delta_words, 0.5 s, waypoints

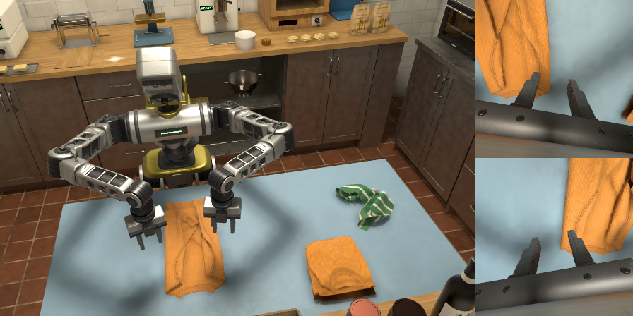R -290 971 824, -1 100 3, 90 -1 43, 45. L -67 971 873, -1 100 3, 100 1 -8, 45. Base. Camera 1932, -2 62 79, 100 2 0

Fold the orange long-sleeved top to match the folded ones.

R right 7 down 13 near 24 tipaway 4 cw 31 close 3 L right 3 down 12 near 30 tipaway 5 ccw 31 tipleft 1 close 3 B500500500
